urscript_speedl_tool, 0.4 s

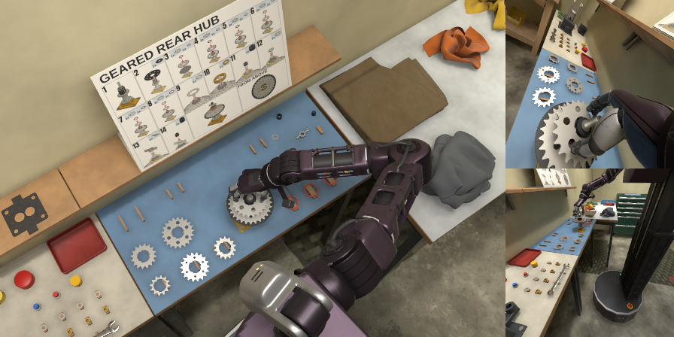R -14 1320 495, -2 100 0, -100 -2 2, 56, tips 14 7 105, 20 75 106, 5 76 105, -8 34 54, -18 33 49. Base. Camera 2256, -1 92 40, 100 1 0

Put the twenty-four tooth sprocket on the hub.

speedl(in_tool([-0.001, 0.001, 0.001, 0.00, 0.01, -0.66]), a=5)
rq_move(71)
set_thumb([0.000, -0.029, 0.000])
set_index([0.000, 0.012, -0.002])
set_middle([0.000, 0.011, 0.000])
set_ring([0.000, 0.000, -0.006])
set_little([0.001, 0.000, -0.004])
set_base([0.000, 0.000, 0.000])
